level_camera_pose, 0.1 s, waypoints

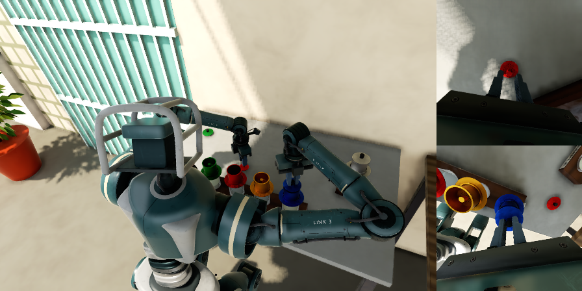R 162 751 607, 0 100 0, 99 0 11, 14. L 1 918 884, 1 100 1, 31 0 -95, 25. Base. Camera 964, -9 67 74, 99 13 0
R540688402500600500599500511014 L500730471501600501531500405025 B500500500

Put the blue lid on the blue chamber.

R540690402500600500599500511009 L500734471500600500530500405025 B500501500
